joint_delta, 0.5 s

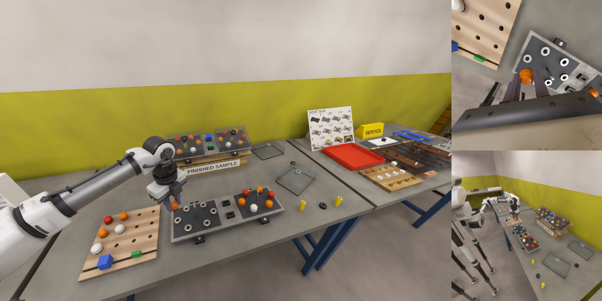R joints -69 101 77 121 -105 -96 -94, 638 48 144, 0 1 -100, 65 -76 -1, 26. Torso joints 619. Base. Camera 256 -26 582, 81 -25 -53, -29 -96 0

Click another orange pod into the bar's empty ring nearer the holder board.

R667521534490498538350490 B500500500
